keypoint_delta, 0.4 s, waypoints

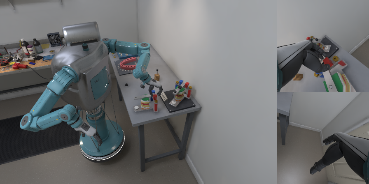R -302 851 593, -8 100 4, 92 9 -39, 96, tips 15 -12 123, 21 106 124, 4 106 125. L 89 816 931, 0 100 0, -98 0 -20, 30, tips 15 -23 124, 24 -69 125, 6 -69 125. Base. Camera 963, -2 65 76, 100 4 0

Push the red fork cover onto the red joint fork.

R500500500 L500493500496500499504500501t500499501i500500500m500500500 B500500500
